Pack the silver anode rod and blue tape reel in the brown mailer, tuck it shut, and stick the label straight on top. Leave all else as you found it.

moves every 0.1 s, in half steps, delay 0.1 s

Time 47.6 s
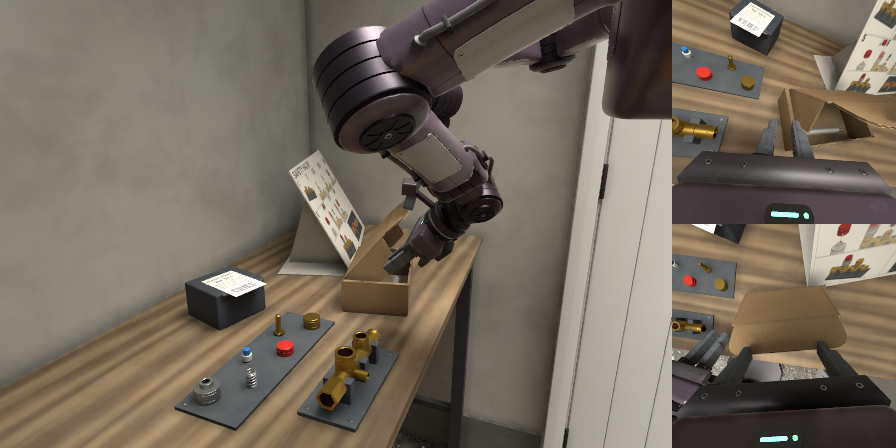C516 R538555478475597505521500598094e618476510 L517576447450572547542472587020e507496353

L410480521504514480500e474460460
L416482529505516478500e480462475
L426488539506516473540e488474489
L453502552505518471540e498492515
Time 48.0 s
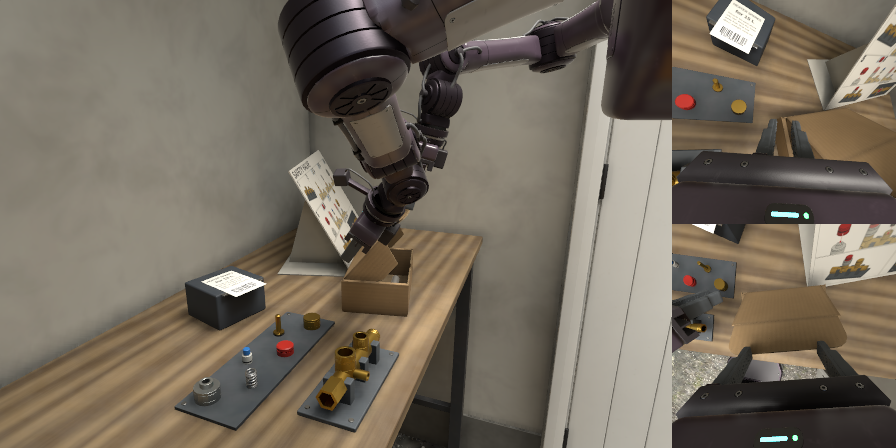C516 R538555478475597505521500598094e619476510 L501573453467577554545463581020e503489347

L479516562507520472540e507504541
L503526573507520472540
L520532575507518472540
L528536573506516473540
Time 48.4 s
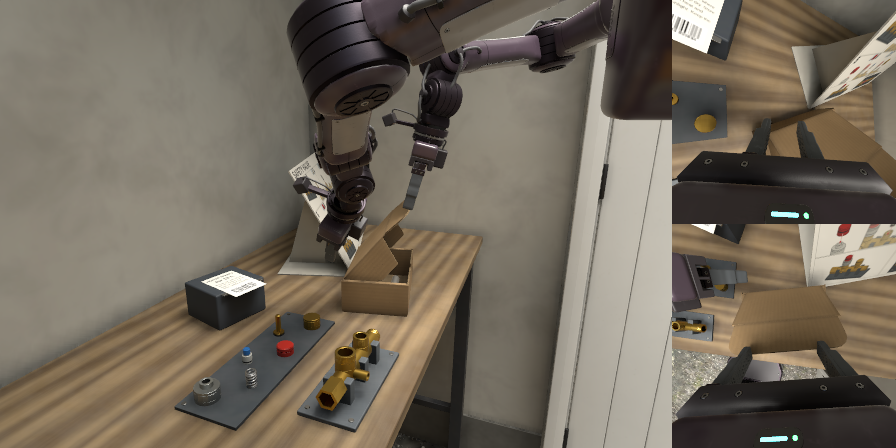C516 R538555478475597505521500598094e619476510 L500579471495579561546448572058e506492358

L530536562504514480540
L531530540503508490540
L530524516502502497532
L519512503
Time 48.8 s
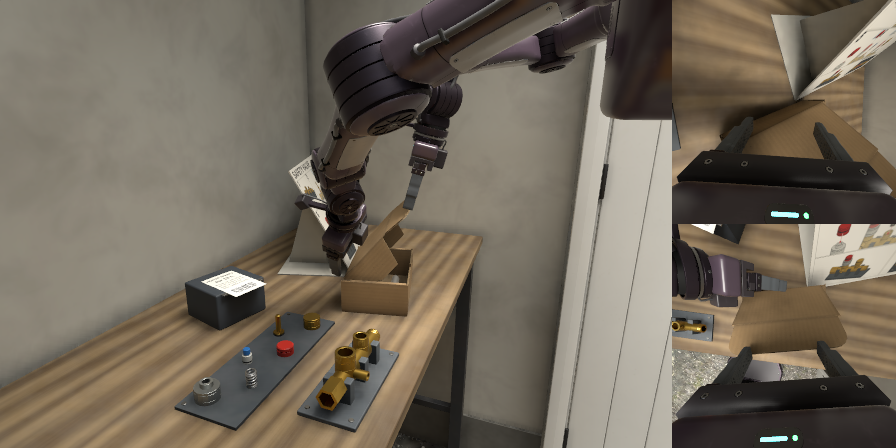C516 R538555479475597505521500598094e619476510 L506586479504578562546443568104e513497368

hold
hold
hold
hold
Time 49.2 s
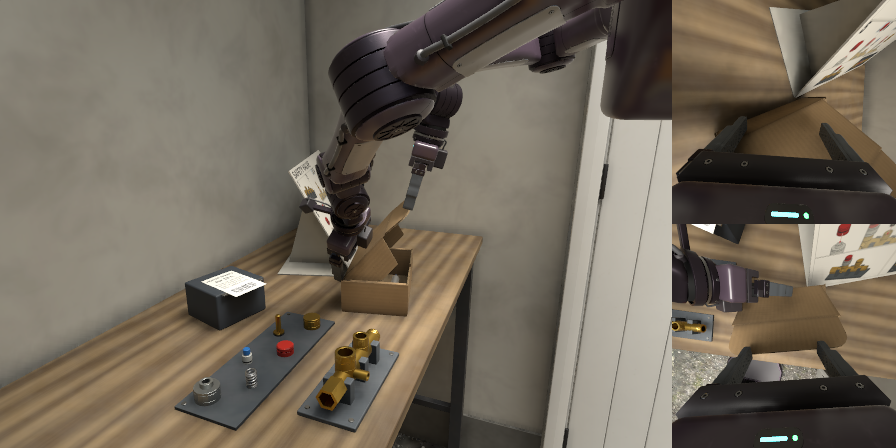C516 R538555479475597505521500598094e619476510 L506586479504578562546443568104e513497368

R505510496503500515500
R508520493506500531500
R515530494508500534500 L506498497499502502500
R515536494507500533500 L510500499
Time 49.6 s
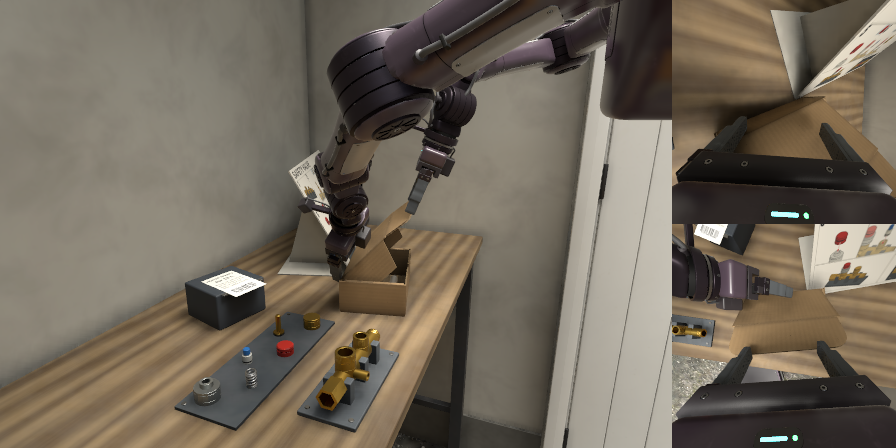C516 R540559478459591508520500598093e631478510 L506586479503578562547444568105e513497369

R507546495504502525500 L512500500499504502500
R500554496504502518500 L513502501501506503500e503494511
R490560501503502515500 L515504502501508503500
R488560500503502511500 L515506502501510503500
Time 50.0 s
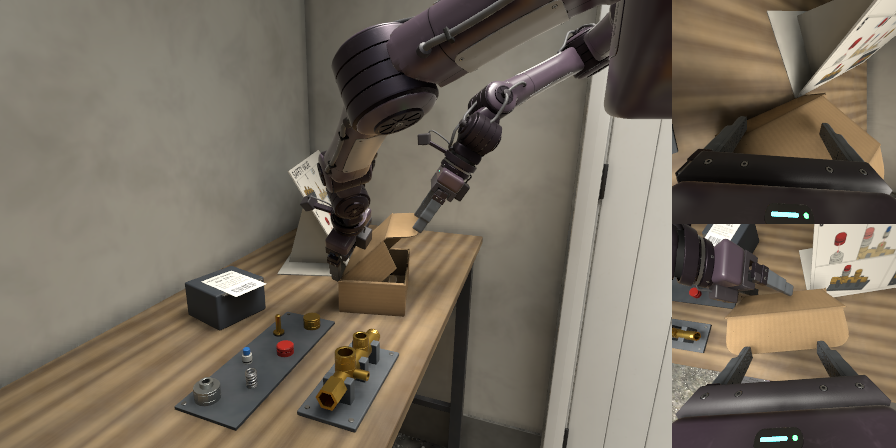C516 R541571478446583511520500598094e639480508 L506586479503578562553446566105e513496370

R488550500502502508500 L515508502502510505500
R488540500e476518498 L514510499501510507500
R486534501 L516512495499510506500
R480526503 L515512494499510506500
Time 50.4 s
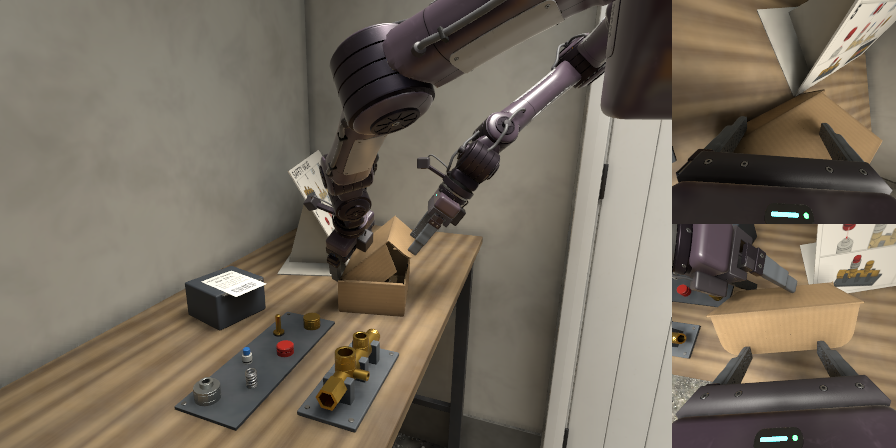C516 R539580478444582512520500598094e635485508 L507587480502578563559448562105e513496370

R480524503 L514516496499510506500
R483522502 L514518496499510506500
R488520500 L515520494497512505500
R496520500 L515518497497510505500
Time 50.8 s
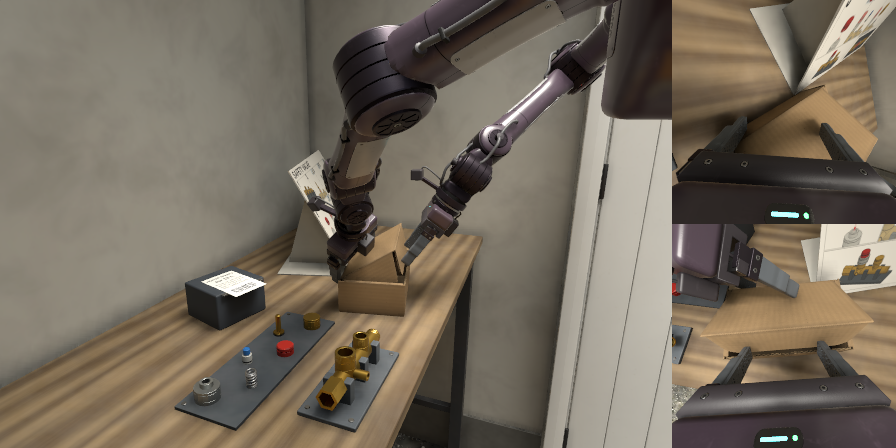C516 R537585479444582512520500598094e632488507 L508589480503578563565451558105e514496371

R503514499 L513520498499510506500
R509506496 L513520498499510506500
R522496494 L509520496497508505500
R531488490 L509520496498506503500
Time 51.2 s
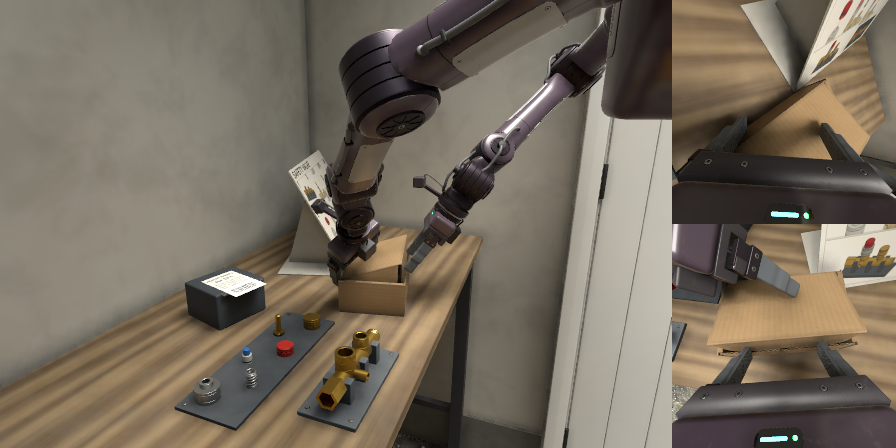C516 R540587478444582512520500598094e634488507 L509592481504578563571454554105e516497373

R544482488 L507520495498506503500
R545476489 L505518496498504503500
R540476490 L503516495498502503500
R533476491 L503512495498502503500
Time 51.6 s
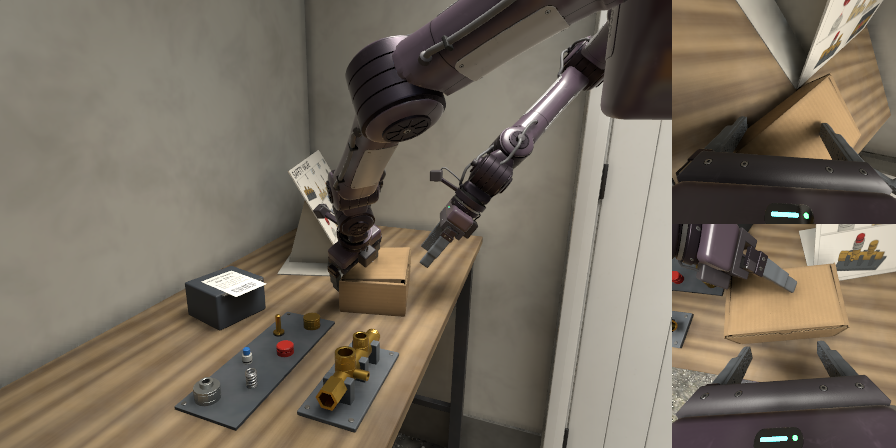C516 R549583476444582512521500598094e641484507 L509595481504578563573455552105e518499375

R525478491 L503512495
R517482494 L502508497499502502500
hold
R502496497
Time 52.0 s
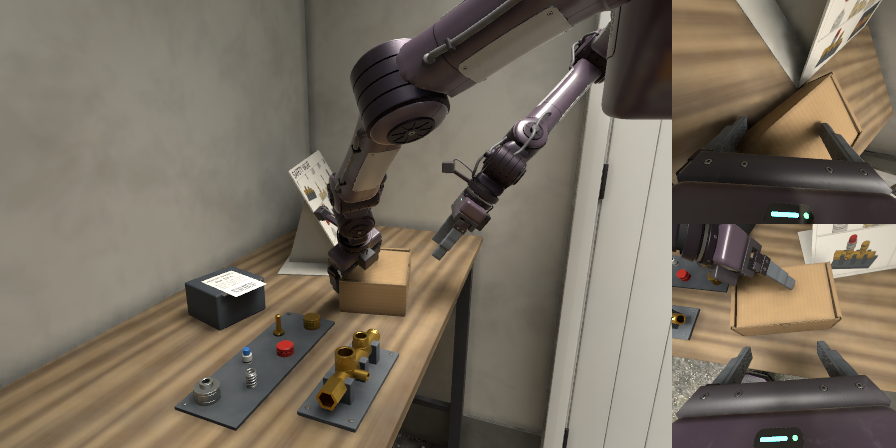C516 R552580475444582512520500598094e645481507 L509596481504578563573455551105e518499375

hold
hold
hold
hold
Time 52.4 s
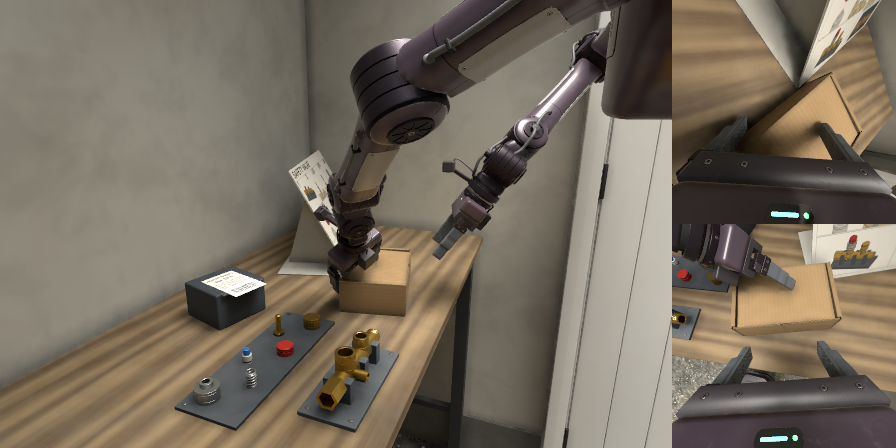C516 R552580475444582512520500598094e645481507 L509596481504578563573455551105e518499375

R503500499
R502500501
hold
R501498498
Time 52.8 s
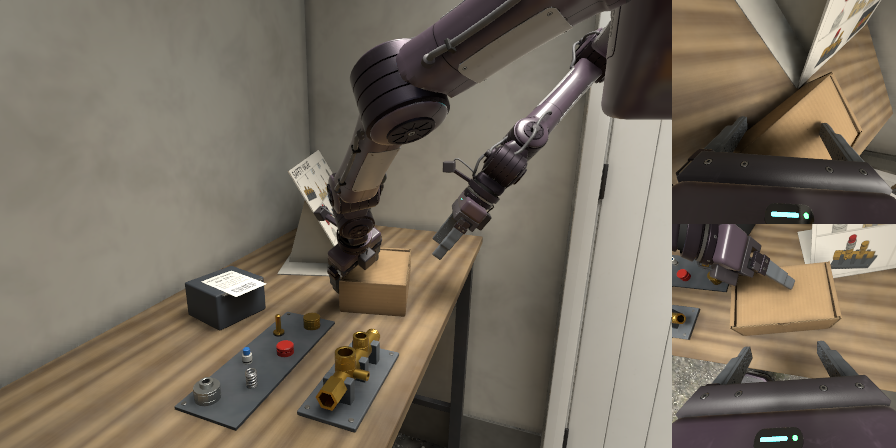C516 R552580476444582512520500598094e645481507 L509596481504578563573455551105e518499375

hold
hold
R497498501502488497460 L494478483
R492496502505474491460 L484452471499498502460e458466468
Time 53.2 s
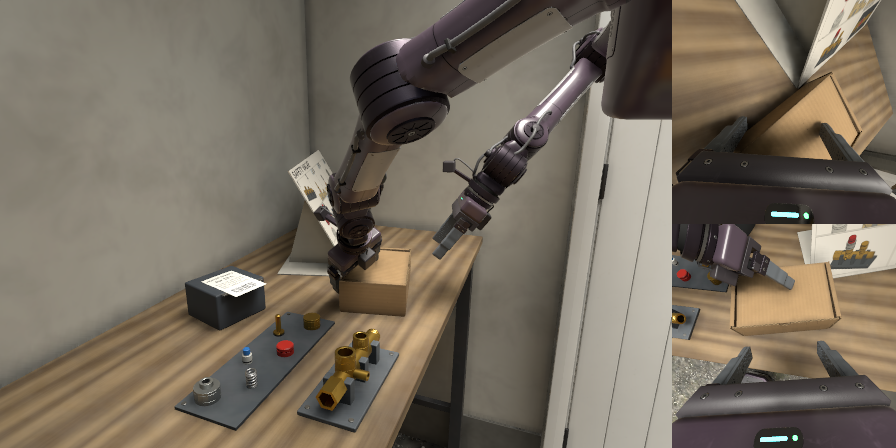C516 R552580476444582510517499599094e645481507 L509595480504578562573455551104e517498373

R489492503506468490460 L472430464503494499460
R490492501506464490460 L468428455505488496460
R491492504508464490460 L467444457510478494500
R491492504508464490469 L471468461516472493460
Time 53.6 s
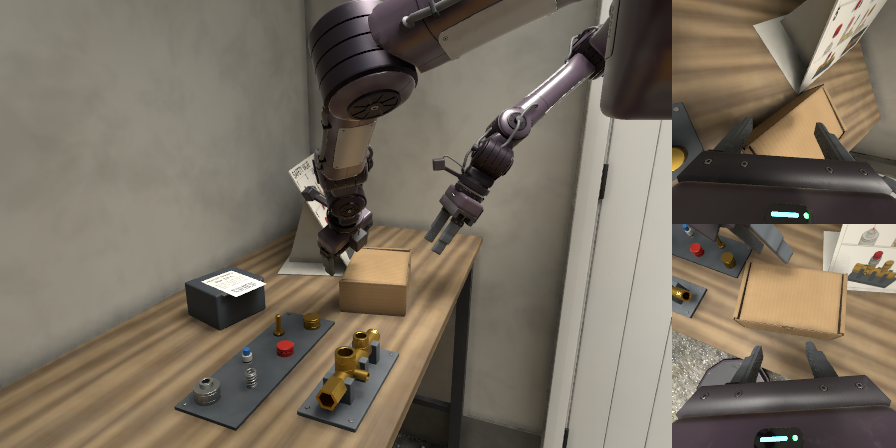C516 R549578477449586500491494599054e644479508 L502581472499576566567452556075e506491359

R491494504506464490500e473492508 L474486465517470491460
R492494507506466490500 L475492468517468489466
R492494507509466489500 L474494469517468489500e503518454
R491494504509464489500 L473494467517468491500e503516458
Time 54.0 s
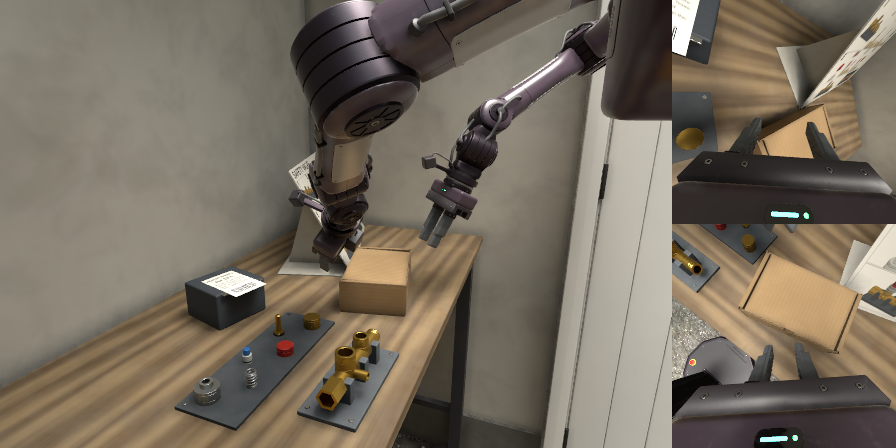C516 R547577479459591492461490591030e639477509 L495578464486566574546438564042e506495347

R491492504506464490500 L473494467517468491500e506520460
R493492505506466490500 L472494468519468490500e510522462
R492492507508466490500 L471494470519468490500
R492494507508464490500 L469498469517468491500
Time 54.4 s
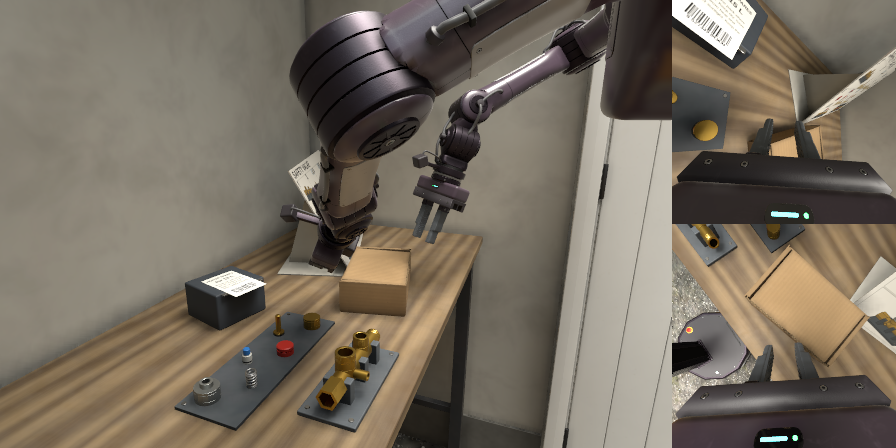C516 R545576481469594486437490577030e632477510 L489578458473558577525427564030e507500337

R492494507506464490500 L469498474517468491500
R492494507506464490500 L466498474517466491500
R492494507508464490500 L466500474517468491500
R493492508509466489500 L466500474517468491500e513518493
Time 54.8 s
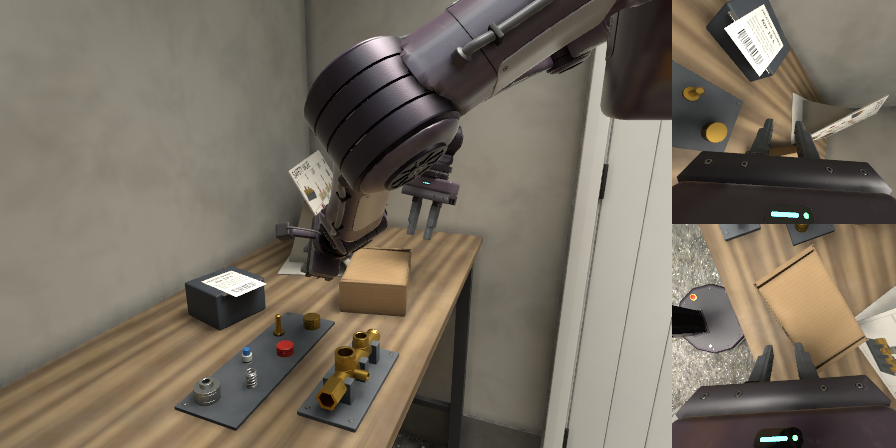C516 R543575483479596484420492559030e624476510 L482578453460552575507420559030e511505333

R493492508507466488500 L466500474518466492500
R488492509506464490500 L467502477518468492500
R482492515508464490500 L466504479517468491500
R474492522508466490500 L463502480517468491500
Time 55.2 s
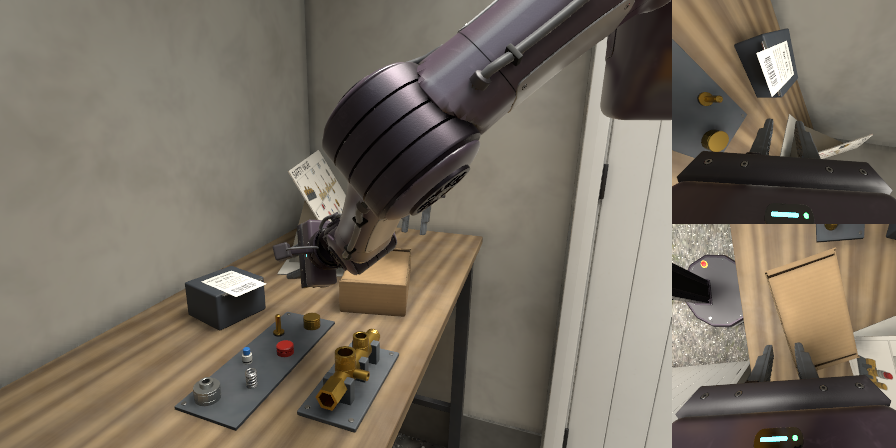C516 R540573486491598485406497535030e614475509 L474578448445546570487413547030e514509332

R456494535507474492500 L466504479517468489500
R436496545505482496500 L464504478517468491500
R437498543502490497500e422494471 L468502480516470493500e525528512
R448496535 L474502481513474493500e529530509
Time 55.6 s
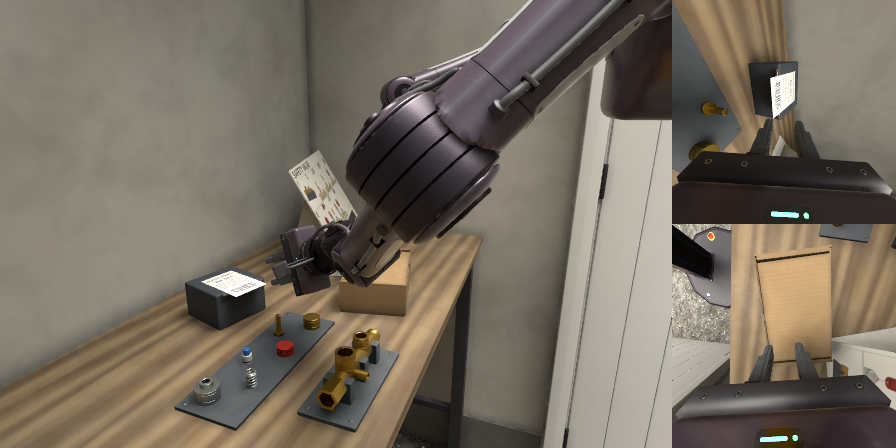C516 R528573495498599486402501520030e598474504 L466579444433542560471409531030e519515333

R473496519 L486502488507486495500e521520507
R495498504 L497498494503496499500e508506507
Le501502507
hold
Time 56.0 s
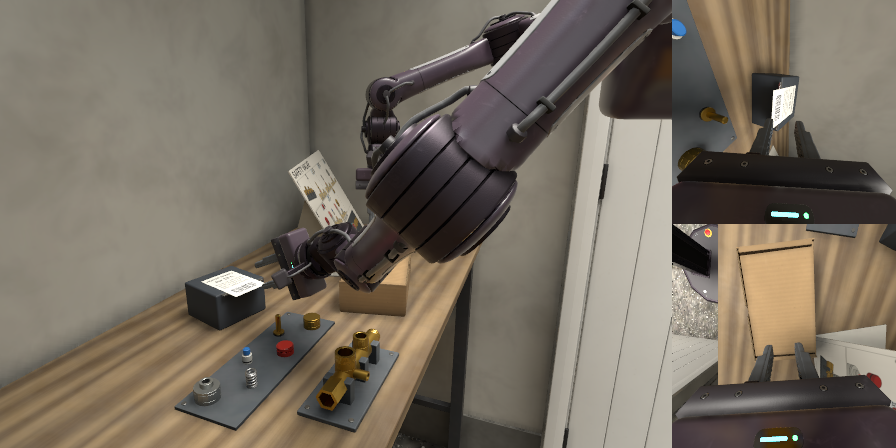C516 R525573497498599487402501520030e594474503 L464580443430542557467409526030e522517333

hold
hold
hold
L503498499
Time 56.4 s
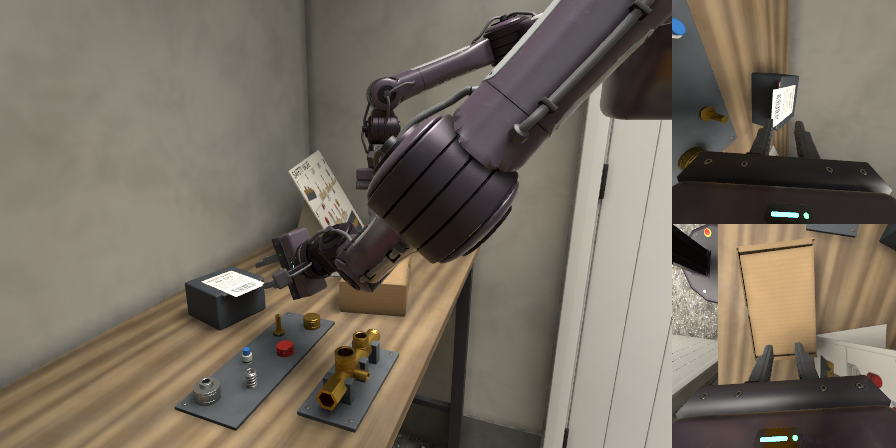C516 R524573497498599487402500520030e594474503 L464580443430542557468409526030e522517333

hold
L503498499
hold
hold
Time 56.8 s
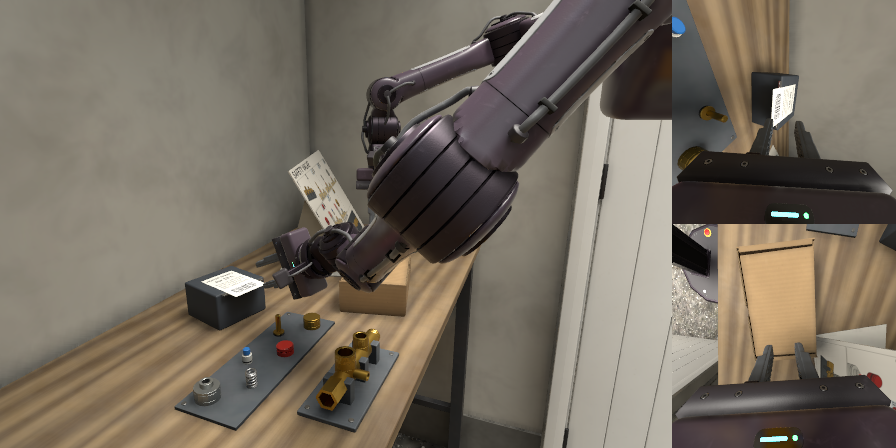C516 R525573497498599487402500520030e594474503 L465580443430542558468409526030e522517333

L485512506
L472526514
L470528518e516516545
L474524518500500500470
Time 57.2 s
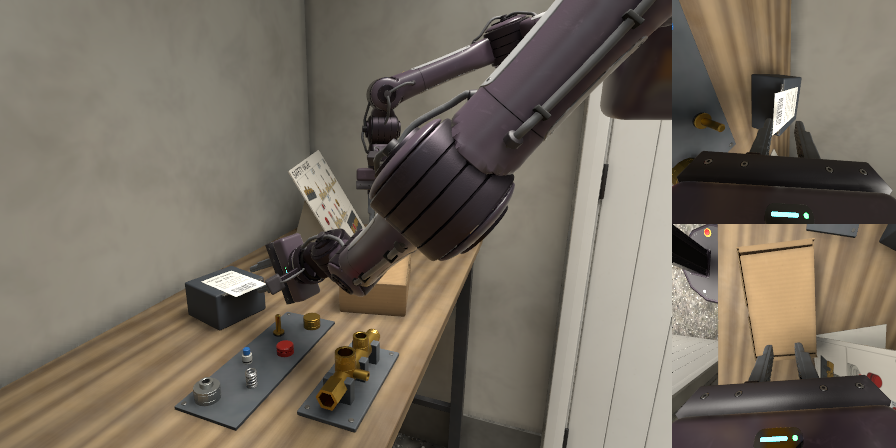C516 R524573497498599487402500520030e594474503 L459584446430542558468409526030e523519339

L478518515
L479510513
L487506507e514506528
Le514508517
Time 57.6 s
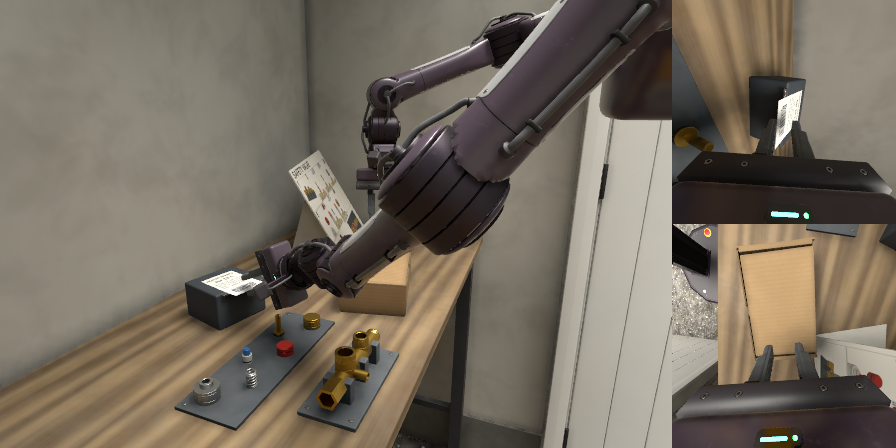C516 R524573497498599487402500520030e594474503 L455588449430542557468409526002e526521346

L502500497
hold
L505504496
hold
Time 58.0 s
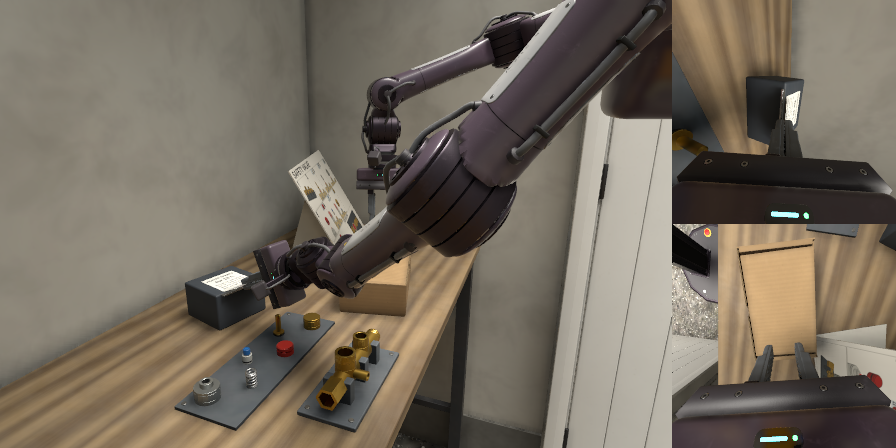C516 R525573497498599487402500520030e594474503 L454587450429541558468409526000e527521347

L505500496
L509486491
L517466486
L532440475
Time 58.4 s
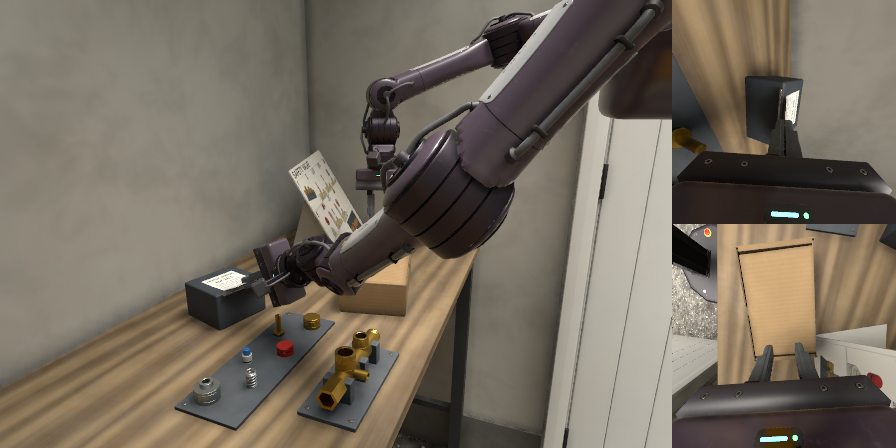C516 R524573498498599487402501520030e594474503 L456584449430542558468409526000e526521342

L542424470500504500500
L555432487502514501500e483482440
L565450511502526501500e481480460
L565474531502534501500e487486482
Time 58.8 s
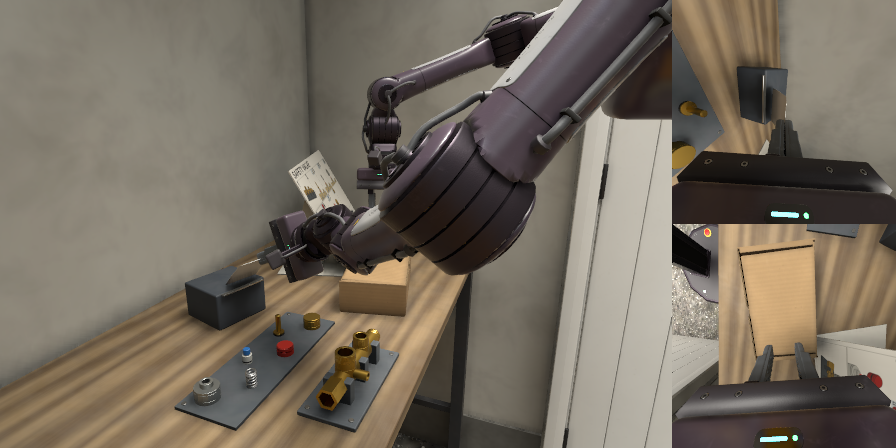C516 R525573497498599487402500520030e594474503 L468570446436541565471409529000e523517328

L560492545502536501500e490490501
L561500547502538501500e490492510
L562500546503538499500e488492514
L563500539503538499500
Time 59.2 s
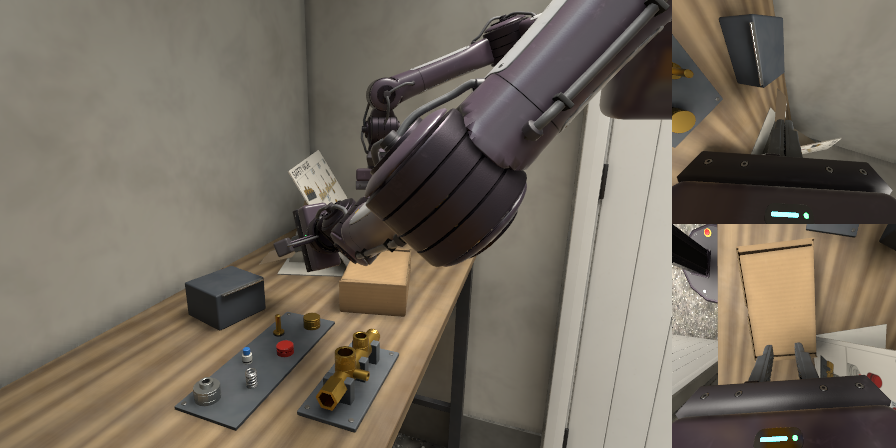C516 R525573497498599487402501520030e594474503 L480570457456540580480408535000e520516329

L564500538502538501500
L566500534502538501500
L569500532502538501500
L572502526502536501500e487490523
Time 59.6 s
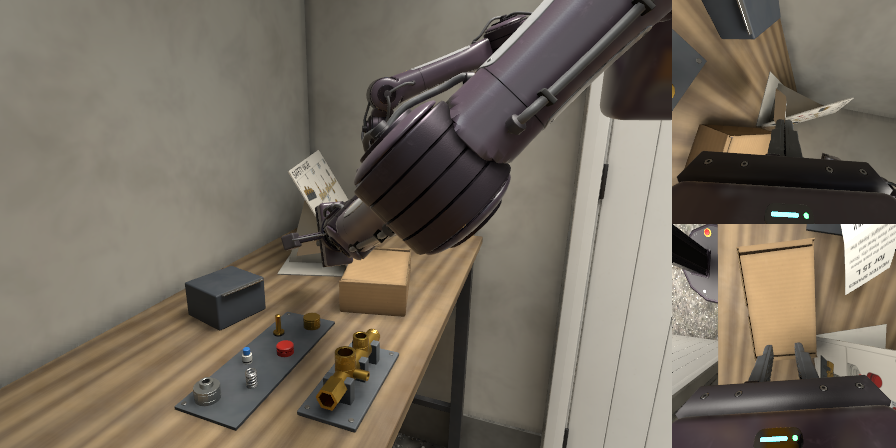C516 R525573497498599487402500520030e594474503 L495570465480539590491408538000e519514332

L576500524502536501500e486488524
L578500520502538501500
L577498518503538499500
L572498515501534498500
